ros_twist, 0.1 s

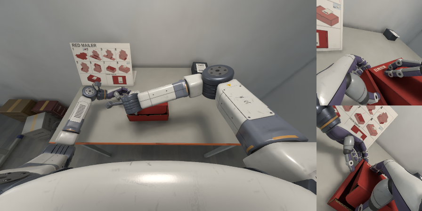R 481 134 885, 11 2 -99, 99 12 11, 96, tips 15 -11 122, 21 105 125, 4 107 125, -13 106 122, -28 105 102. L 547 188 859, -29 -82 -50, -96 27 11, 67, tips 14 -7 124, 20 -89 125, 4 -88 125, -13 -86 121, -27 -83 109. Base. Head 0 56. Camera 118 -1 1406, 56 0 -83, 0 -100 0

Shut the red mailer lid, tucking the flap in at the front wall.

right_twist: {linear: {x: 0.000, y: 0.000, z: 0.000}, angular: {x: 0.00, y: 0.00, z: 0.00}}
right_gripper: {position: 0.089}
right_thumb: {thumb_x: 0.000, thumb_y: 0.000, thumb_z: 0.000}
right_index: {index_x: 0.000, index_y: 0.000, index_z: 0.000}
right_middle: {middle_x: 0.000, middle_y: 0.000, middle_z: 0.000}
right_ring: {ring_x: 0.000, ring_y: 0.000, ring_z: 0.000}
right_little: {little_x: 0.000, little_y: 0.000, little_z: 0.000}
left_twist: {linear: {x: 0.000, y: 0.000, z: 0.000}, angular: {x: 0.00, y: 0.00, z: 0.00}}
left_gripper: {position: 0.064}
left_thumb: {thumb_x: 0.000, thumb_y: 0.000, thumb_z: 0.000}
left_index: {index_x: 0.000, index_y: 0.000, index_z: 0.000}
left_middle: {middle_x: 0.000, middle_y: 0.000, middle_z: 0.000}
left_ring: {ring_x: 0.000, ring_y: 0.000, ring_z: 0.000}
left_little: {little_x: 0.000, little_y: 0.000, little_z: 0.000}
cmd_vel: {linear: {x: 0.000, y: 0.000}, angular: {z: 0.00}}
head: {pan: 0.00, tilt: 0.00}
